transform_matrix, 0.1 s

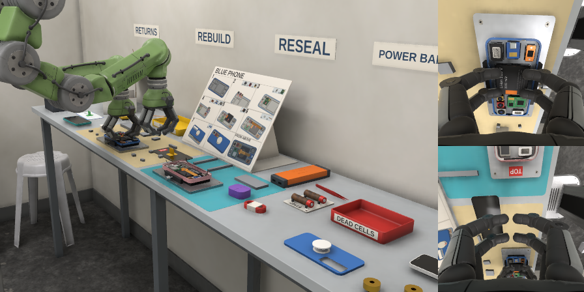R 439 -121 89, 0 0 -100, -100 1 0, 5, tips 18 -11 131, 18 11 131, -18 11 130, -18 -11 131. L 429 127 19, 1 0 -100, -100 0 -1, 30, tips 18 24 127, 18 -22 128, -18 -22 128, -18 22 127. Base. Camera -260 -1421 485, 56 78 -28, 81 -58 0
right matrix: -0.014 -1.000 0.002 0.439 -1.000 0.014 0.004 -0.121 -0.004 -0.002 -1.000 0.089; gripper: 0.005; thumb: 0.018 -0.011 0.131; index: 0.018 0.011 0.131; middle: -0.018 0.011 0.130; ring: -0.018 -0.011 0.131
left matrix: -0.002 -1.000 0.013 0.429 -1.000 0.002 -0.003 0.127 0.002 -0.013 -1.000 0.019; gripper: 0.030; thumb: 0.018 0.024 0.127; index: 0.018 -0.022 0.128; middle: -0.018 -0.022 0.128; ring: -0.018 0.022 0.127
base: 0.000 0.000 0.000

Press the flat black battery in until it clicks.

right matrix: -0.014 -1.000 -0.002 0.440 -1.000 0.014 0.003 -0.121 -0.003 0.002 -1.000 0.089; thumb: 0.018 -0.010 0.131
left matrix: 0.000 -1.000 -0.001 0.426 -1.000 0.000 0.001 0.127 -0.001 0.001 -1.000 0.001; gripper: 0.043; thumb: 0.018 0.028 0.134; index: 0.018 -0.031 0.134; middle: -0.018 -0.032 0.134; ring: -0.018 0.032 0.134
